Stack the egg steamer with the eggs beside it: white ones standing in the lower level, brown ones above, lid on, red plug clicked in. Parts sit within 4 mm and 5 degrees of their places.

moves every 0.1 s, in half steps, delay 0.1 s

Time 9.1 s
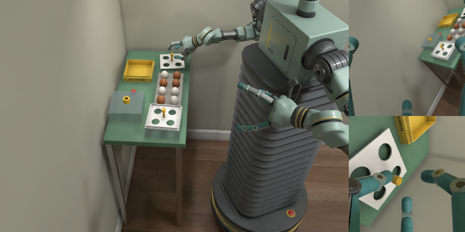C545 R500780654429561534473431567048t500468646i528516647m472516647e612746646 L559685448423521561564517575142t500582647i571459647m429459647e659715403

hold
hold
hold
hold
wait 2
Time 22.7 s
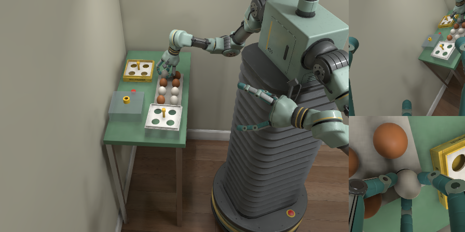C545 R488793622470595506441476577034t500476646i523513647m478512647e573756629 L559685448423521561564517575142t500582647i571459647m429459647e659715403

hold
hold
hold
hold
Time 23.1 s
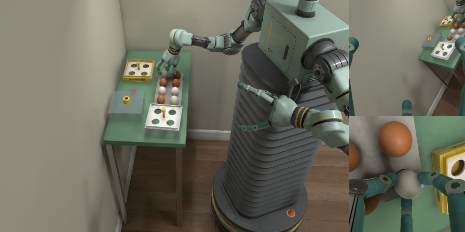C545 R488793622469595504435476572034t500476646i523513647m478512647e573755631 L559685448423521561564517575142t500582647i571459647m429459647e659715403

R493478503
R481458505500498500500
R449444512500496500500
R418442517500492500500
R397446519500490500500
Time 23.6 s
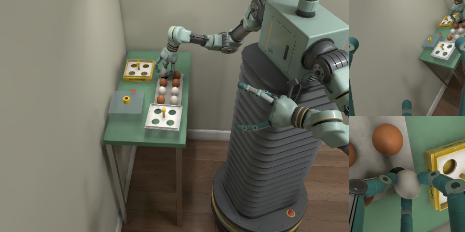C545 R485788623469595504434476571034t500476646i523513647m478512647e569753632 L559685448423521561564517575142t500582647i571459647m429459647e659715403

R387448522500488500500
R385450521500488500500
R385450523500488500500i487494495
R387454524500490502500
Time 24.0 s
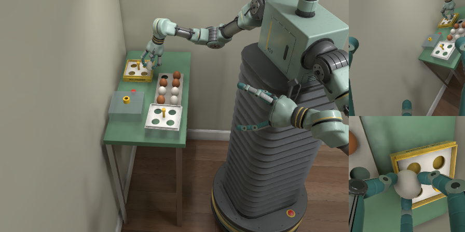C545 R466780626470595501429477567034t500476646i523513647m478512647e551744631 L559685448423521561564517575142t500582647i571459647m429459647e659715403

R391466522500490502500
R414510516500490502500
R441554510500490500500
R473578506500490500500
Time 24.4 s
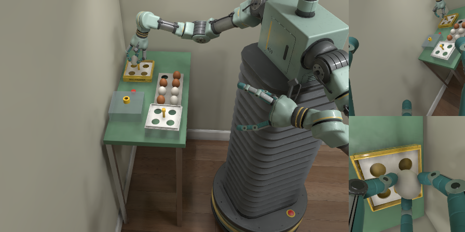C545 R447775629470595499425477562034t500476646i522513647m478512647e534733626 L559685448423521561564517575142t500582647i571459647m429459647e660715403

R491572503
R502546500
hold
R504504501
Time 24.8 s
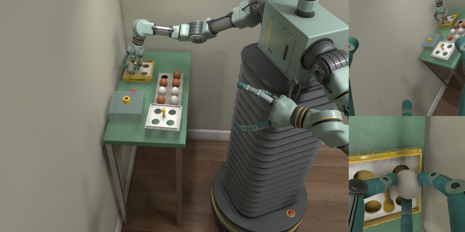C545 R443787630470595497423477559034t500476646i522513647m478512647e531732623 L559685448423521561564517575142t500582647i571459647m429459647e660715403

hold
hold
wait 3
R504496499
hold
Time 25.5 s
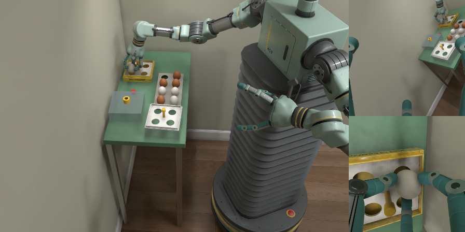C545 R443788630470595498423477559034t500476646i522513647m478512647e531732623 L559685448423521561564517575142t500582647i571459647m429459647e660715403

hold
hold
R502502500502500500500
R500508500
R500514500502500498500
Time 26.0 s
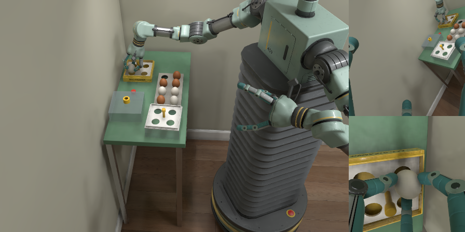C545 R443789630470595498423477559034t500476646i522513647m478512647e531732623 L559685448423521561564517575142t500582647i571459647m429459647e660715403

R500516500
R502518500
R502514500
R502508500
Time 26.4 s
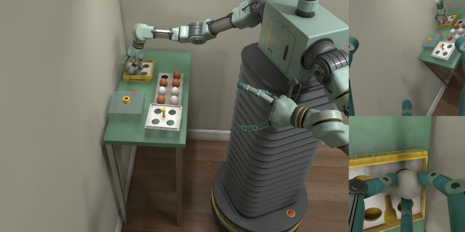C545 R443792630471596499422477559034t500476646i522513647m478512647e530732621 L559685448423521561564517575142t500582647i571459647m429459647e660715403

R502502500
hold
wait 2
Rt500504498i494497498m507498498
Rt500501500i499500500m501500500
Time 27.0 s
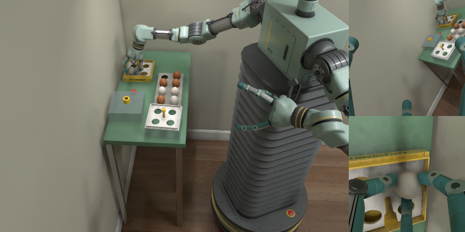C545 R443793630471596499422477559034t500476646i522513647m478512647e530732621 L559685448423521561564517575142t500582647i571459647m429459647e660715403

Rt500498500i501501500m499501500
Rt500497500i502501500m498501500
Rt500497500i503501500m497501500
Ri502501500
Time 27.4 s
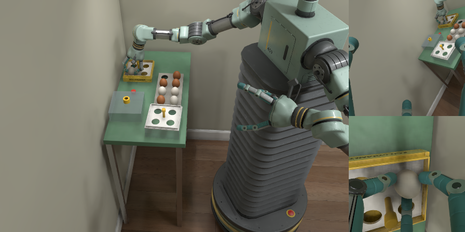C545 R443793630471596499422477559038t500474647i524514647m476513647e530732621 L559685448423521561564517575142t500582647i571459647m429459647e660715403

Rt500498500m499501500
Ri500500499
R506482503
R511456506t500499500
R525430498498506500500
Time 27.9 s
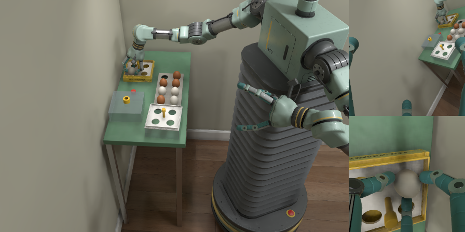C545 R443793630471596499422477559043t500471647i525515647m475514647e530732621 L559685448423521561564517575142t500582647i571459647m429459647e660715403

R545414483496512501500
R568422459494518501500
R587450431494520501500
R596478411494522499500
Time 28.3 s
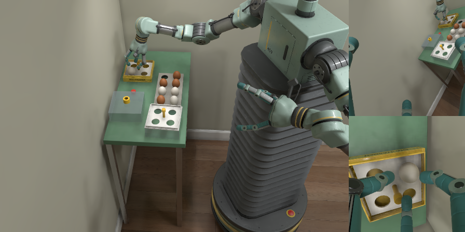C545 R449780627470595499426477563043t500471647i526515646m475514647e536736626 L559685448423521561564517575142t500582647i571459647m429459647e660715403

R600496399492522499500e565570472
R601502395492522501500
R601504395492522501500
R600506397492524501500
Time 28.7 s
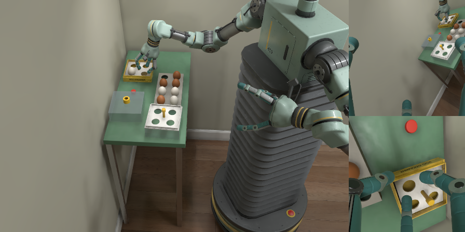C545 R465778612469595499435480573043t500471647i526515646m475514647e548747623 L559685448423521561564517575142t500582647i571459647m429459647e660715403

R598508397492524499500
R586516411492520499500
R566530432494514499500
R541532460496508499500
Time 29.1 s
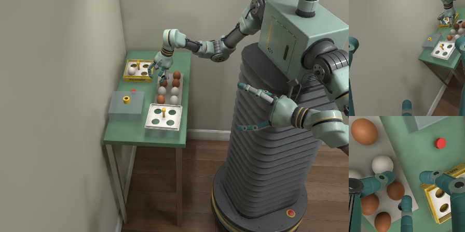C545 R481779594469595499445482582043t500471647i526515646m475514647e558756616 L559685448423521561564517575142t500582647i571459647m429459647e659715403

R521522481
hold
hold
hold
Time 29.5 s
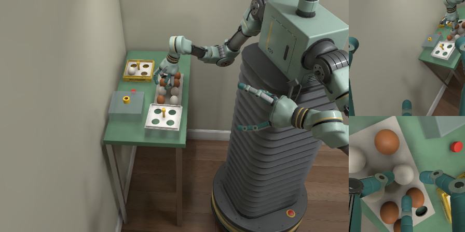C545 R487784589469595499448484584043t500471647i526515646m475514647e563760614 L559685447423521561564517575142t500582647i571459647m429459647e659715403

hold
hold
R500500502
R499500504
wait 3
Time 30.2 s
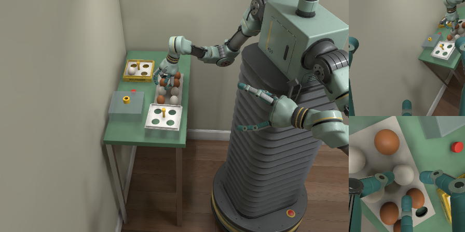C545 R486784589469595499448484584043t500471647i526515646m475514647e563760614 L559685447423521561564517575142t500582647i571459647m429459647e659715403

R500512502
R500528502
R500542502498500500500
R500546500
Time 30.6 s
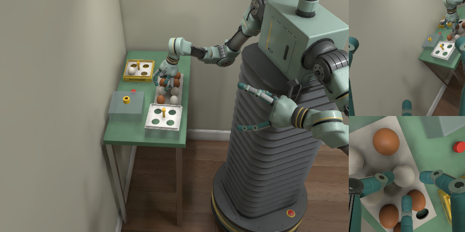C545 R486787589469595499448484584043t500471647i526515646m475514647e563760614 L559685447423521561564517575142t500582647i571459647m429459647e659715403

R498538500
R500528500
R500516502
hold
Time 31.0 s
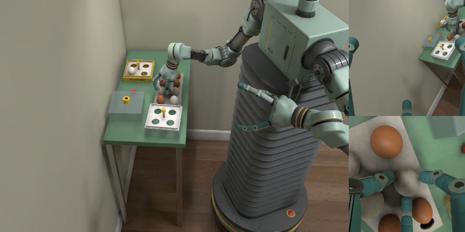C545 R486794589469595498448485584043t500471647i526515646m475514647e566761614 L559685447423521561564517575142t500582647i571459647m429459647e659715403

hold
hold
Rt500504500i497498500m505497499
Rt500505500i496497500
Rt500505500m505497500
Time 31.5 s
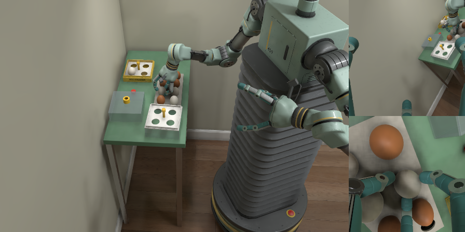C545 R486794589469595498448485584039t500473647i525514647m477513647e566761614 L559685447423521561564517575142t500582647i571459647m429459647e659715403

Rt500505500i501500500m501500500
Rt500503499i496498499m504498499
Rt500505497i491495496m509495496
Rt500505497i490495496
hold
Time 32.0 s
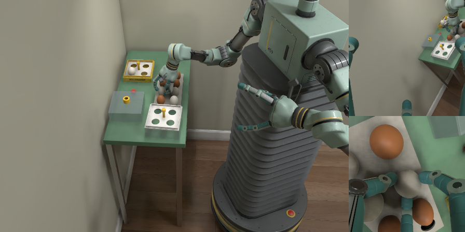C545 R486794589469595498448485584036t500476647i524514647m478513647e566761614 L559685447423521561564517575142t500582647i571459647m429459647e659715403

R502494500i492496497
R502492500
R502492500
hold
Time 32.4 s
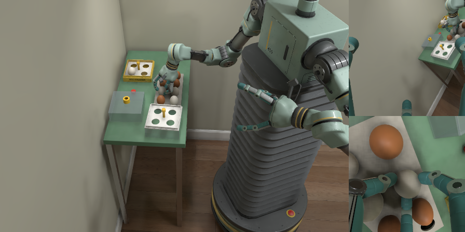C545 R486794589469595498448485584035t500475646i523514646m478512647e566761614 L559685448423521561564517575142t500582647i571459647m429459647e659715403

R502496502
R502496502
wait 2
R502470502
R497442508
